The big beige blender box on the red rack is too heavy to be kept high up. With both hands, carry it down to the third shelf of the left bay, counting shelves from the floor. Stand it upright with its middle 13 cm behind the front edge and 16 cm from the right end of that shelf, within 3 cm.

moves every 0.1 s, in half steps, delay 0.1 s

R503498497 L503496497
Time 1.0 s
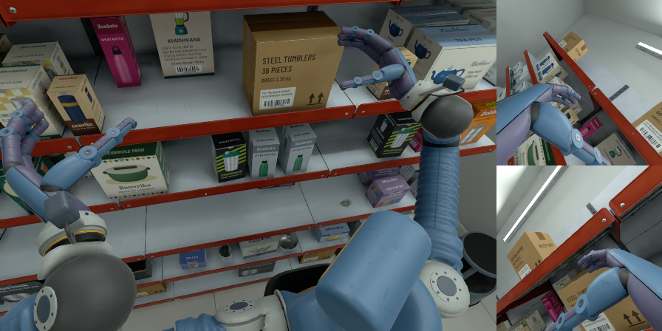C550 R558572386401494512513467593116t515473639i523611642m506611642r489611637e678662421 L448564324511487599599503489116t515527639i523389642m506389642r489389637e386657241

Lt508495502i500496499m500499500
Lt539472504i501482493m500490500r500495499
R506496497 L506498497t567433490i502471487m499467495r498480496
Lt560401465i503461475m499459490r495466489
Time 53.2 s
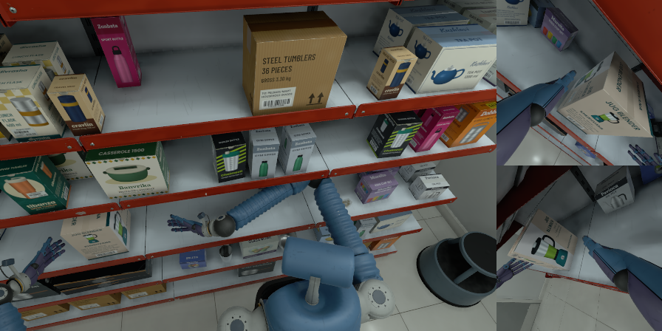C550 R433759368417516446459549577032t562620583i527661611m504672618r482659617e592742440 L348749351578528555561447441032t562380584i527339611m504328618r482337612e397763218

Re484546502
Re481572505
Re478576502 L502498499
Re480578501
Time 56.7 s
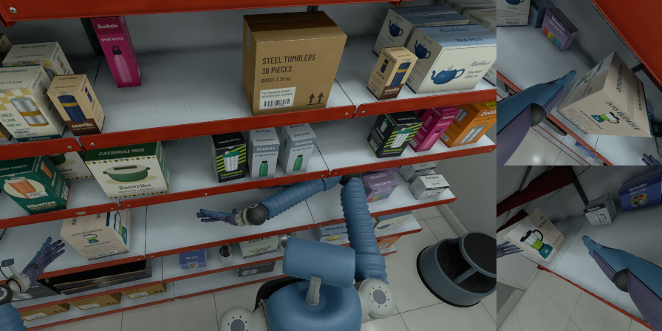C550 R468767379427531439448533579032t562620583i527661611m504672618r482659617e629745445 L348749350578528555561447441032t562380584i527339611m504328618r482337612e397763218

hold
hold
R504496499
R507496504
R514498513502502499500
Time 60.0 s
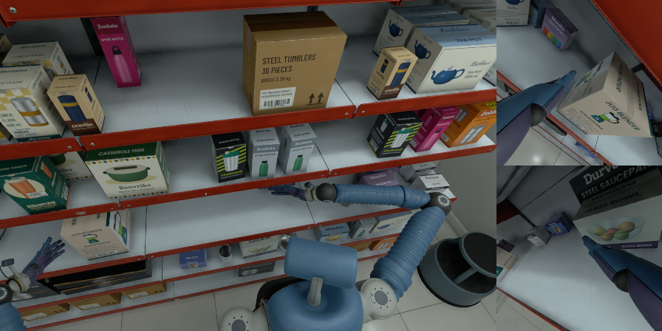C550 R545771420418537457471536588032t562620583i527661611m504672618r482659617e718749408 L348749351578528555561447441032t562380584i527339611m504328618r482337612e397763218

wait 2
R514498498 L503494495
R529498498502500499500e521500480 L506494490
R551500497503500497500e539500460 L508492483
R569502496505498495500 L508492477498500501500
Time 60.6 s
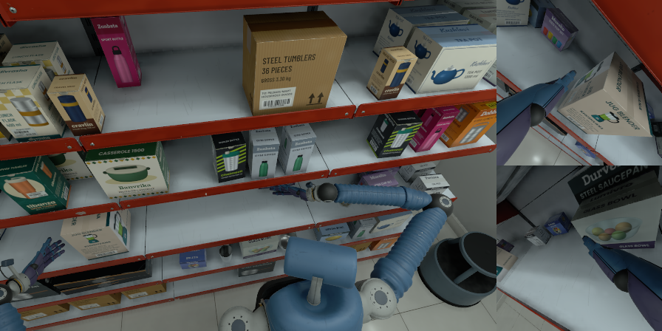C550 R547771420418538458471536589032t562620583i527661611m504672618r482659617e720749405 L348748350578528555561447441032t562380584i527339611m504328618r482337612e397763217

R582498498507498494500 L509488471
R591502498507498494500 L508490469498500499500
R594504504504502493500 L508490469498500499500
R597504513504508491500e556516416 L508490467496500499500
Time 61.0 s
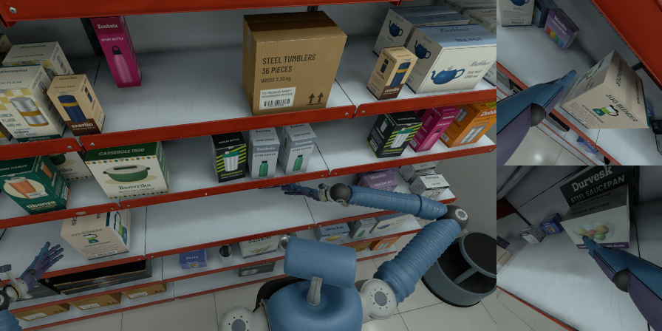C550 R563772420420543459471533590032t562620583i527661611m504672618r482659617e733753391 L350747344578529555561446442032t562380584i527339611m504328618r482337612e400763214

R596502524503516487500 L509490464
R593500531500524484500 L509490464498502501500
R590502536497528482500 L509490464498502501500
R590502540497530482500 L510490466
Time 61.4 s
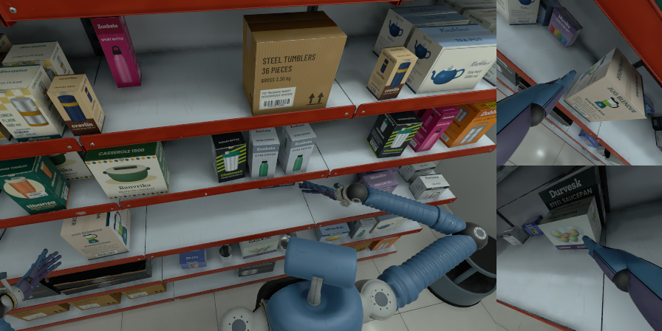C550 R583773425420550468485534593032t562620583i527661611m504672618r482659617e743756373 L351746337579529554560444443032t562380584i527339611m504328618r482337612e403763210

R585502539498530484500 L510490468498500499500
R580500534498530484500 L508490469496500499500
R572500528497530482500 L508490469e509504489
R562500521497530482500 L507490471
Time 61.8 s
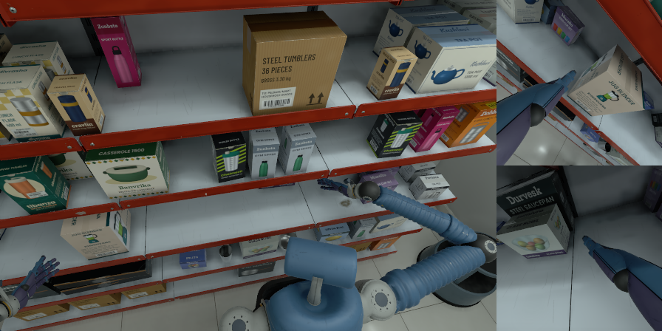C550 R601775434421559485510537592032t562620583i527661611m504672618r482659617e748759362 L353745331579530554560443444032t562380584i527339611m504328618r482337612e406762207

R552500515496530485500 L506492476
R544498509496530485500 L506492478498500501500
R538500504494528485500 L507492479
R531500500494526487500 L507492481498500501500
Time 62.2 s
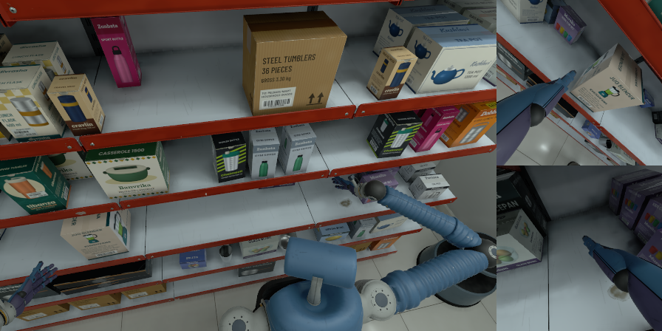C550 R613776438426568500534537586032t562620583i527661611m504672618r482659617e749760359 L354744326579531553560442445032t562380584i527339611m504328618r482337612e408763204

R527500499495524489500 L508494483
R526500497495522489500 L506494484
R530500496495522489500 L504494484
R538500494495520489500 L504492484498502501500
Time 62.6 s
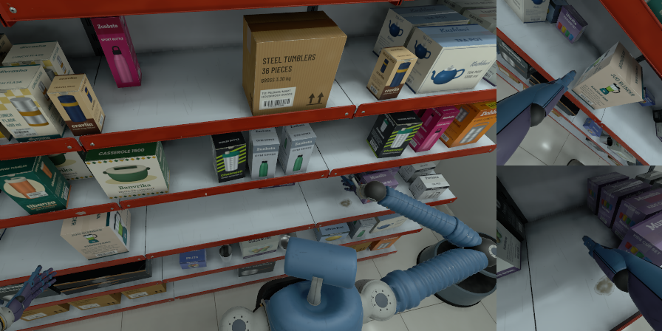C550 R620777439434575511554537576032t562620583i527661611m504672618r482659617e749759360 L355743322579531553560442445032t562380584i527339611m504328618r482337612e410762202

R543498490496514493500 L505494488
R546498487499508496500
R544498486
R538498488
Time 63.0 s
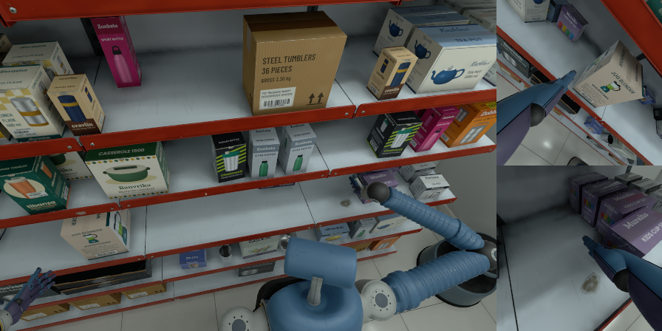C550 R628777438439578515562536569032t562620583i527661611m504672618r482659617e750760356 L355743320579532552560441445032t562380584i527339611m504328618r482337612e410762202

R534498489m500501498
R532498487m499502498
R532498487m499502497 L503494497
R532498487 L503494497
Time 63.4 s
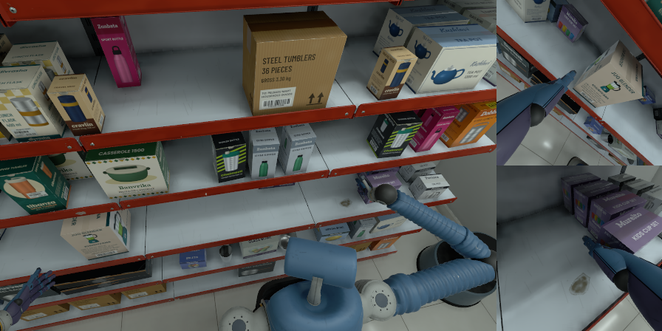C550 R635777435439578515562536570032t562620583i527661611m505672619r482659617e753763347 L355743320579532552560441445032t562380584i527339611m504328618r482337612e410762202

R534498487e508518467
R534496487m499502497e506520467
R532498487e506520467 Le500504500
R527496486m499501499
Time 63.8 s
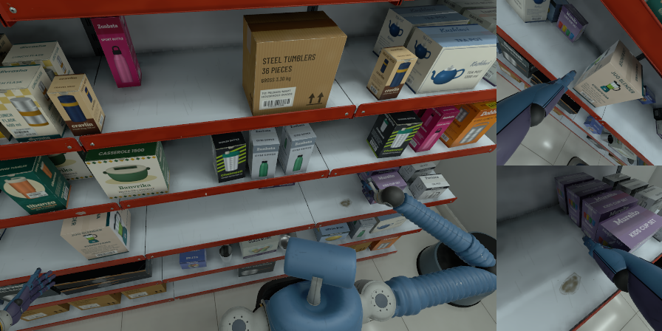C550 R642777433439578515562536570032t562620583i527661611m505672618r482659617e755767340 L355743320579532552560441445032t562380584i527339611m504328618r482337612e410763202

R522498490m499502499
R511500495
hold
Rm499502497
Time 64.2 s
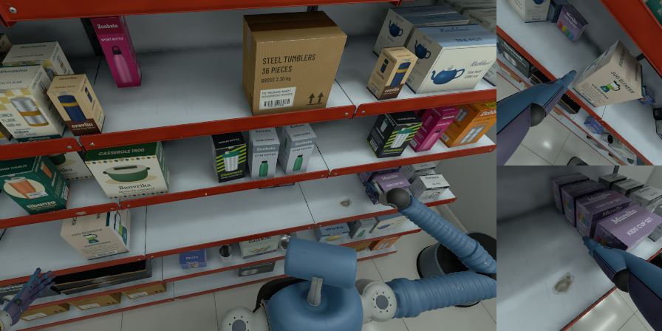C550 R646777431439578515562536570032t562620583i527661611m504673617r482659617e755769335 L355743320579532552560441445032t562380584i527339611m504328618r482337612e410763202

Rm499502497
hold
Rm500499500
hold
